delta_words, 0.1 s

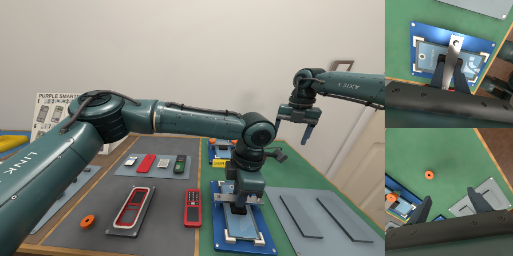R 362 240 421, 1 100 -1, 82 -1 -57, 78. L 127 324 239, 0 100 0, -7 0 -100, 21. Base. Camera 1207, 0 43 90, 100 0 0

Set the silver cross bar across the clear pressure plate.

R right 0 L down 6 tipright 1 open 13
